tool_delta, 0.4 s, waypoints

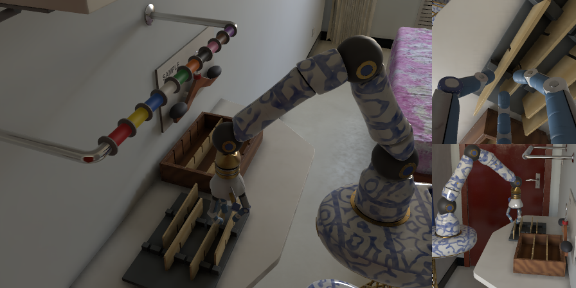R 20 776 752, -1 100 0, -95 -1 32, 30, tips 0 -23 147, 20 12 146, -20 11 146. Base. Camera 873, -1 58 81, 100 1 0

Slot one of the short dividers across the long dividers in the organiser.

R499500510500499500491t500505500i496498500m504498500 B500500500
